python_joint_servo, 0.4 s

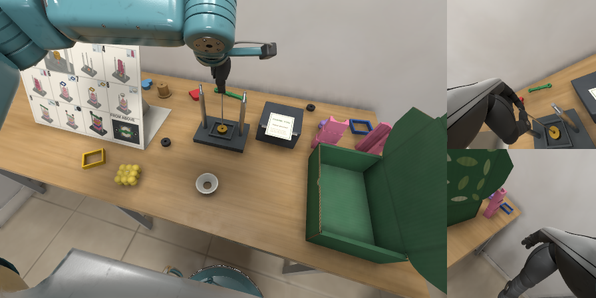R joints 1 54 36 117 62 -86 4, 429 -489 90, 0 0 -100, 100 0 0, 96, tips 15 -12 123, 21 106 124, 4 106 125. L joints 114 29 -94 110 60 -93 99, 554 107 179, 8 -1 -100, -94 -32 -7, 0, tips 18 -37 106, 19 -51 108, 6 -45 64. Torso joints 229. Base. Head 12 54. Camera 172 16 454, 58 13 -81, 22 -98 0
right.servo_j([0.012, 0.948, 0.630, 2.041, 1.075, -1.504, 0.061])
right.gripper.move(0.096)
right.move_thumb(0.015, -0.012, 0.123)
right.move_index(0.021, 0.106, 0.124)
right.move_middle(0.004, 0.106, 0.125)
left.servo_j([1.989, 0.503, -1.632, 1.918, 1.056, -1.630, 1.734])
left.gripper.move(0.000)
left.move_thumb(0.018, -0.037, 0.106)
left.move_index(0.019, -0.051, 0.108)
left.move_middle(0.006, -0.045, 0.064)
torso.move(0.229)
base.move(0.000, 0.000, 0.000)
head.move(0.217, 0.939)

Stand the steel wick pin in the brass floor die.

left.servo_j([1.971, 0.508, -1.642, 1.931, 1.026, -1.619, 1.753])
left.move_thumb(0.019, -0.041, 0.105)
left.move_index(0.020, -0.048, 0.106)
left.move_middle(0.006, -0.044, 0.065)
